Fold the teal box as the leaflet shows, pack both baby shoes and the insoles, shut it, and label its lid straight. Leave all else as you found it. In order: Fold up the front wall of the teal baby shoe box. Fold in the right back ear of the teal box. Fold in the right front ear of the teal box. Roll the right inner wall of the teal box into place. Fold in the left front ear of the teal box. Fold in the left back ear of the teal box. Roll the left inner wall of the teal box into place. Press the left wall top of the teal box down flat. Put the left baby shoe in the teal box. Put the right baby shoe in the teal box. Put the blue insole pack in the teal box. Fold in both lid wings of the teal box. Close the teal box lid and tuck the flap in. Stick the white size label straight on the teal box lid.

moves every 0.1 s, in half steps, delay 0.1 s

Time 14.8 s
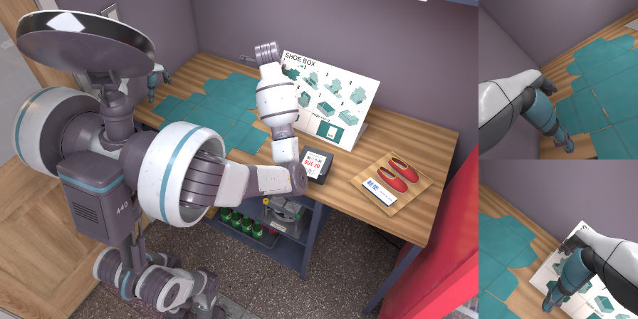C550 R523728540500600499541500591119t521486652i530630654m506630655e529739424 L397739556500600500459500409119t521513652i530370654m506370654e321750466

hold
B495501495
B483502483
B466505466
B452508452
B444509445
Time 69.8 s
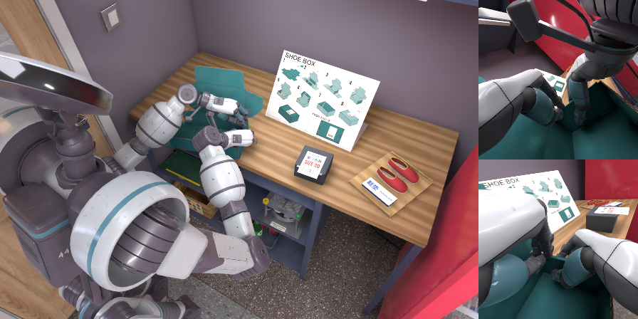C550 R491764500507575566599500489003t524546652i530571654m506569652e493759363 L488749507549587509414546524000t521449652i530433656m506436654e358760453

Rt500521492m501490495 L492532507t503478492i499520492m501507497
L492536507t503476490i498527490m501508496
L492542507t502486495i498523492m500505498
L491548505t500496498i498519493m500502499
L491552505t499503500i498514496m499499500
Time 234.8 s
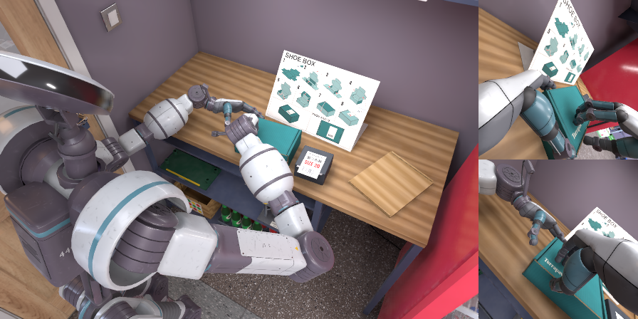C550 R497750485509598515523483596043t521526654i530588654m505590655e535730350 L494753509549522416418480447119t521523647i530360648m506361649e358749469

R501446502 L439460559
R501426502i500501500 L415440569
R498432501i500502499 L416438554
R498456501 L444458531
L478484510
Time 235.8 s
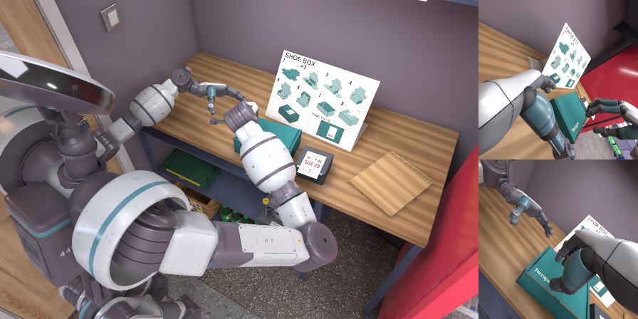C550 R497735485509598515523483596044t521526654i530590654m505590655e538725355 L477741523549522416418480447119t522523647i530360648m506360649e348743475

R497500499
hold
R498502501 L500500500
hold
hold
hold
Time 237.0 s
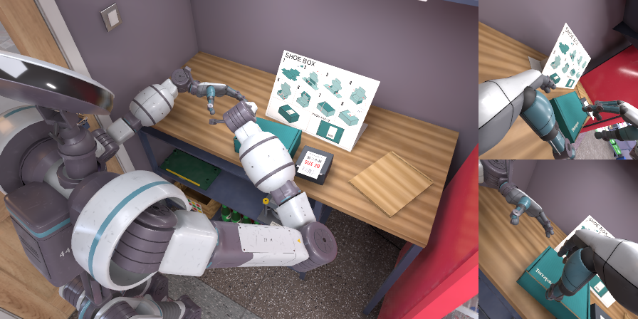C550 R497736485509598515523483596073t521496654i524623655m507556610e537725355 L477740523549522416418480447119t522523647i530360648m506360649e348743475

Rt500490498i497507498m501498485
Ri499504499m500500495
Rm500500498
R517496481504504500500t500503501i499496501 L502498499506504503500t500497502i500505502m500504502
R546488445515510498500t500506501i500492501e522494411 L505494497517514506500t500497501m500502500
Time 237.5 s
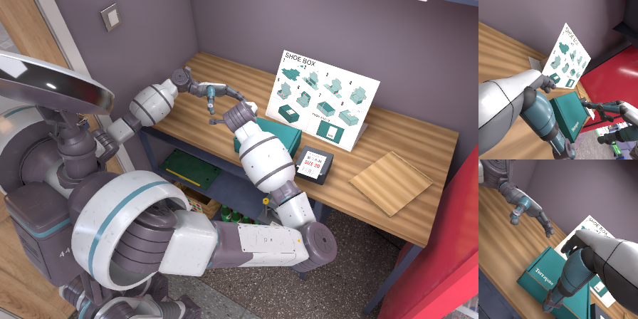C550 R497736485509598516523483596085t521487652i522629653m508555593e537725355 L477740523549522416418480447119t522523647i530360648m506360649e348743475

R571484412524514497500t500509501i500490501e529490360 L510486494528522509500t500490503i500509503m500505501
R582482398528516497500t500511501i500492500e526484339 L514484492532526511500t500498501i500502501m500502501
R582486398528518497500t500511500i500493499e516480338 L513488490530526512500t500496503i500504503m500505504
R580484404527518495500t500511500i500493499e510470339 L511488496529524511500t500496503i500505503m500507504
R577486406526518496500t500511500i500491500e503458340 L511488496531524510500t500491504i500510503m500510503
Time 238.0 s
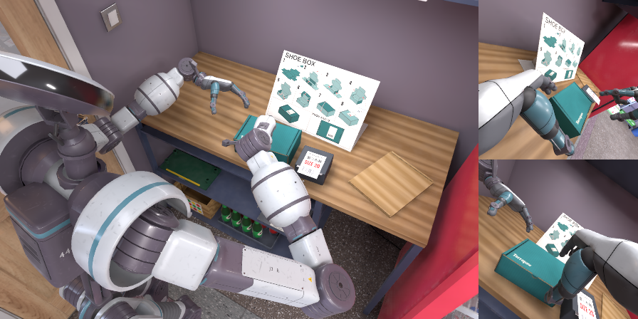C550 R515731464515593534535463586062t522501653i522613655m508554593e542723324 L479739521530545416410484459119t521517650i530367652m506366653e353736483

R579486405526518496500t500510500i500490500e498448343 L510490494532526511500t500491503i500505502m500505501
R577484406527516495500t500511500i500489500e492440352 L512486493532526511500t500491501i500504500m500505500
R573486411525516495500t500510500i500489500e494424364 L512488493529524511500t500493500i500505500m500505500
R570492417523516496500t500509500i500489500e497408381 L511490491527522510500t500496500i500508500m500507500
R569498424523516496500t500509500i501489500e503388403 L510488494526520508500t500495500
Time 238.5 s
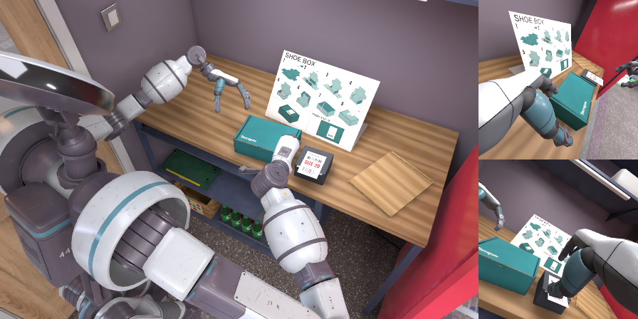C550 R533727441524582551544444570039t521517653i522597655m508554593e541709286 L480737520509568427404485475106t522504653i530379655m506377654e360727491

R565518434521514497500t500509500i500494500e502398425 L510494494527520510500t500494500i500505500m500506500
R552552467515510498500t500509500i500494500e492472463 L511492491527524510500t500495500i500505500m500505500
R535586505t500501499i500495499e478552499 L513488490529524511500t500495500i500506500m500506500
R517578518502502499500t501508498i502486497m500500497e479570512 L513494490530524512500t500495500i500505500m500507500
Rt500501500i500499500m501500500 L514488492531524510500t500494500i500506500m500506500
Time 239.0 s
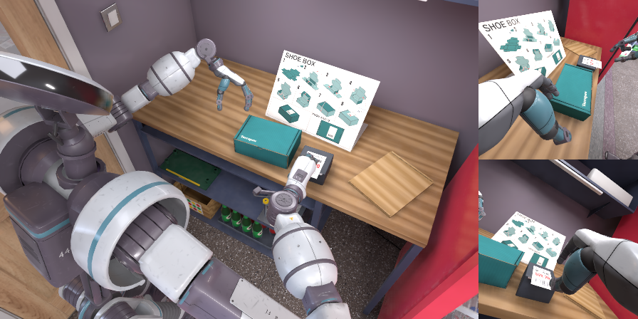C550 R546738432530575559548435558023t521527653i522586654m508554593e539696271 L482736518490583446402482490090t522497653i529387655m506385654e366719496

R501504502t500502500i500499500m500500501 L510490489531526510500i500505500m500507500
R497498499t500510499i501492499m500500499 L508492486531526510500t500495500i500506500m500506500
Rt500500501i500502500m499500501 L511490487529526511500t500493500i500505500m500508500
L512492488529524511500t500490500i500506500
L512492488530524512500t500489500i500507500m500507500
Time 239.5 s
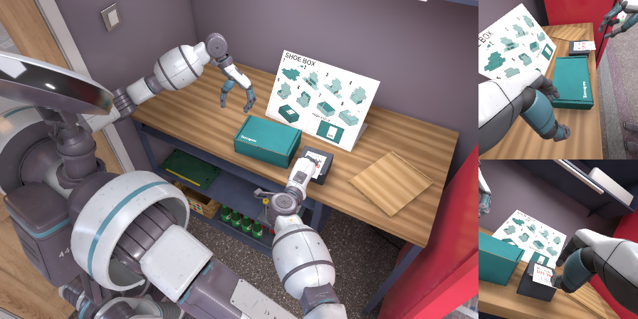C550 R546739433531574559548434558013t522533653i523580654m508554592e538700272 L484733517474593474404474506072t522488653i529396655m506396654e372711500

Rt500498500i499504501 L512492488532524511500t500490500m500506500
L511492487529526511500t500491500i500507500m500508500
L506494487528524509500t500498500m500505500
L505496492520516507500t500498500i500505500m500505500
Lt500498500i501505500m500505500
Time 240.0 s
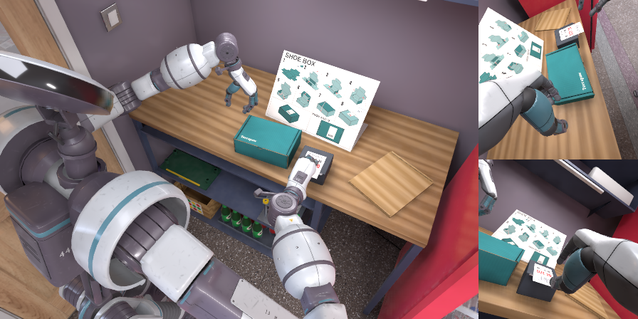C550 R547739433531574559548434558020t522530653i522587655m508554593e538700272 L486732515464593505409463517051t522477653i529405655m506406654e377705502

Li500502500m500501500
Lt500489498i500507499m500503499
Lt500499500i500502500m500501500
Lt500495499i500505499m500503499
Lt500505501i500498501m500500501
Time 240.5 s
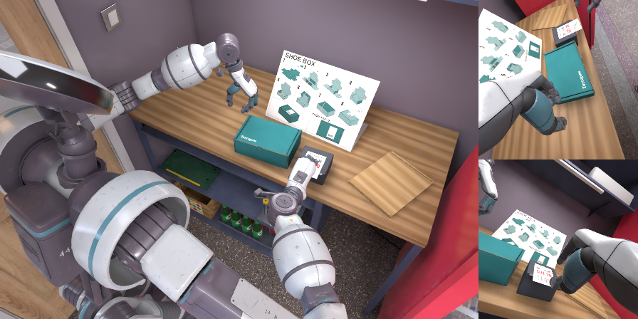C550 R546739433531574559548434558020t522530653i522587655m508554593e538700272 L486732515463593507409462518040t522471653i530411654m506410654e378705502

R503500498 L502500499
R504500500 L502500499
L502498499
hold
hold
hold
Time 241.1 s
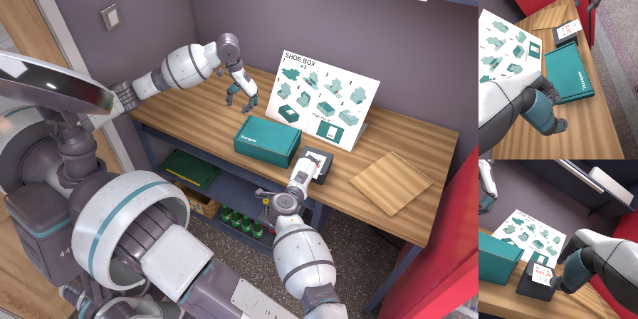C550 R547739433531574559548434558020t522530653i522587655m508554593e538700272 L486731515463593507409462518044t522474653i530410655m506409655e378705502

R502520503i500499500
R505542509t500501500
R506558510i500498500
R507554512t500502500i500498500
R510548517t500503499i500496499m500500499 L500500500
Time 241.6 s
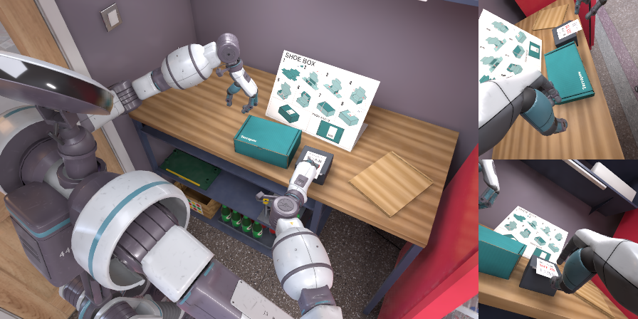C550 R548747434531574559548434558019t522531653i523586655m508554593e536705273 L486731515463593507409462518044t522474653i530410655m506409655e378705502

R512540525t500507499i501493499m501500497e491538524
R520526537t499502500i500497500m501500500e497534534
R521512543t499500500e501528537
R513500530t500503499i500496499m500500499
R502494508t500501500i500498500m499500501
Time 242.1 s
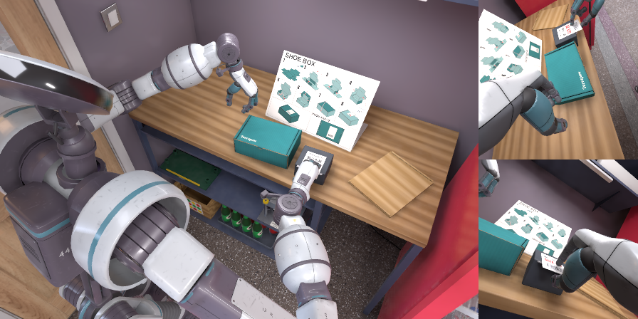C550 R552754442531574559548434558013t521534653i523581655m509554593e534715280 L487731515463593507409462518044t522474653i530410655m506409655e378704502

R497492495t500503500i500496500
R496490493t500502501i500498501
R496490493i500496501
R495490496t500503500i501495500
Rt500504500i501494500
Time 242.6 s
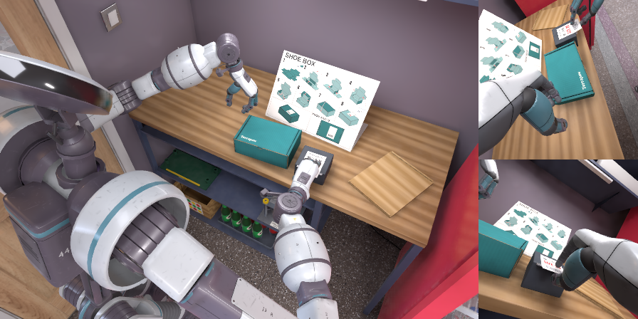C550 R551752441531574559548434558007t522538653i524576655m508554593e534714280 L486731515463593507409462518044t522474653i530410655m506409655e378704502

Rt500504500i501493500
Rt500504500
Rt500504500i501494500
Rt500504500i501495499
Rt499504500
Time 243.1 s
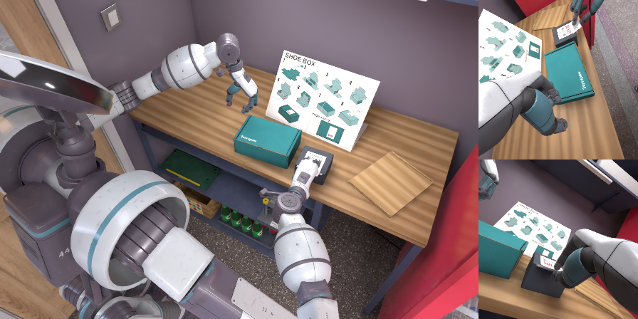C550 R551752441531574559548434558000t522544653i525568656m508554593e534714280 L486731515463593507409462518044t522474653i530410655m506409655e378704502

Rt500501500i500496499
Rt500505498i501492498m500500498
Rt501509497i502488496m501499496
R503498501t501511496i502487495
R504482507m500500496
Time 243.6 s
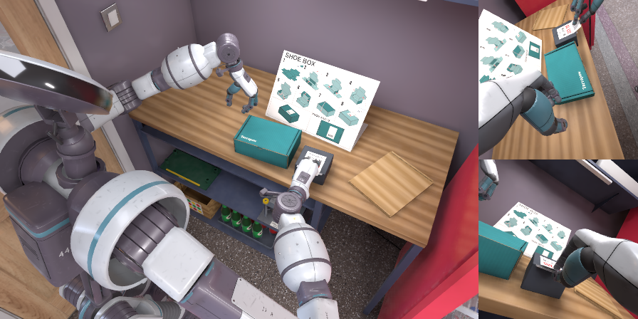C550 R551751442531574559548434558000t522546653i525565655m509553590e534714280 L486731515463593507409462518044t522474653i530410655m506409655e378704502

R506462515m500500496
R510448522m500500496
R511446523m500500496
R512448525m500500496e523482524
R512448525i502490497m500500496e523482524
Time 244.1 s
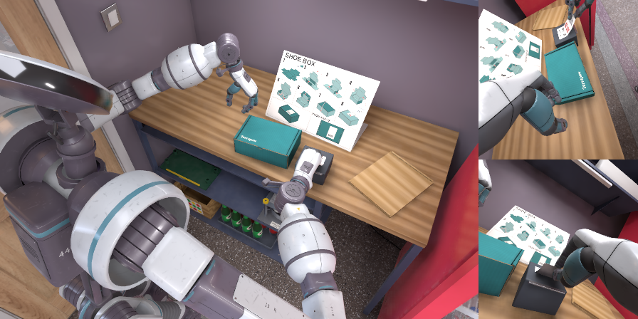C550 R554741446531574559548434558000t522548652i525563654m509554585e537711283 L486731515463593507409462518044t522474653i530410655m506409655e378704502

R509448520m500500496e521480520
R506444515
R503442505t501509498i502489496m500501498
R501444509
R503454545503500501500
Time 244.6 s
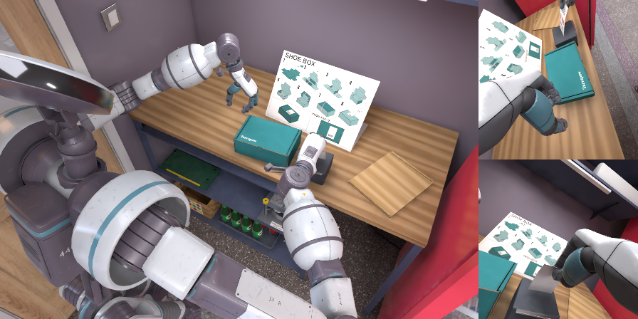C550 R556728450531574559548434558000t522547652i526563655m509554580e543706287 L486731515463593507409462518044t522474653i530410655m506409655e378704502

R509466590504498500500t501510497i501489496m500502499e510540587
R512476618504496500500e507552614
R510476624505498497500e503548619
R488482614509498495500
R461488599514498492500
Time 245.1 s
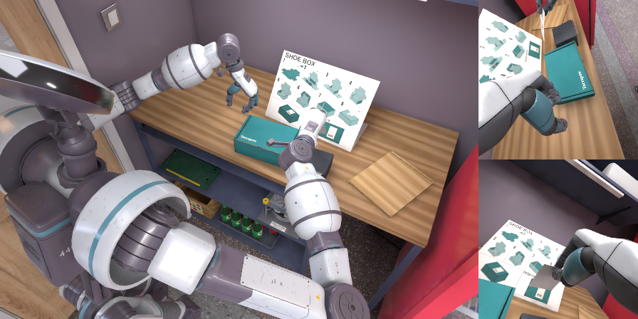C550 R558720474531572562546432556000t522548652i526563655m509556579e545714308 L487732515463592507409462518044t522474653i530410655m506409655e378704502

R424508563520498491500
R394524530525500488500e425604530
R378536502528500488500e410610504
R377536491528500488500e400608496
R376540487525500488500e390604490
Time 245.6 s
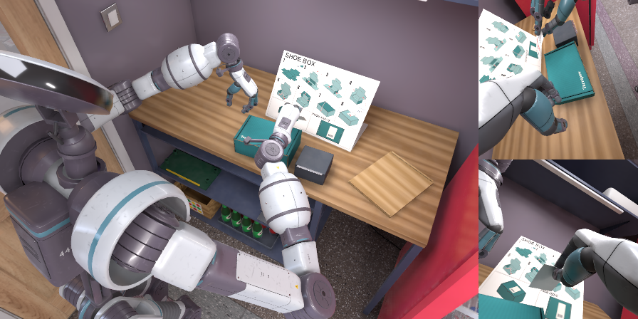C550 R536722486536557574539419544000t522548652i526563655m509556579e532735323 L486731515463593507409462518044t522474653i530410655m506409655e378704502

R384536489525500488500e390592490
R423522492
R469512495508500498500
R499502498
R503506498500500500500
